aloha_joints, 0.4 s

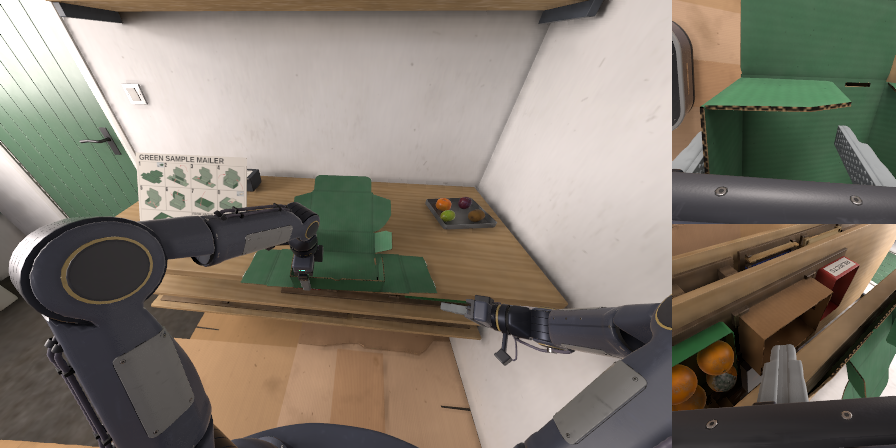R joints 24 24 -15 113 63 56 -87, 456 -267 828, 50 67 -55, -22 71 67, 0. L joints -22 23 -3 98 -28 56 -55, 488 138 904, 22 1 -97, 97 5 22, 94. Torso joints 383. Base. Camera 59 21 1416, 79 7 -61, 10 -100 1
[-0.387, 0.408, -0.058, 1.717, -0.486, 0.971, -0.959, 0.85, 0.420, 0.423, -0.258, 1.965, 1.097, 0.969, -1.513, 0.00, 0.383, 0.000, 0.000, 0.000]

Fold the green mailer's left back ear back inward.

[-0.387, 0.408, -0.058, 1.717, -0.486, 0.971, -0.959, 0.85, 0.312, 0.391, -0.319, 1.742, 0.744, 1.242, -1.039, 0.14, 0.383, 0.000, 0.000, 0.000]
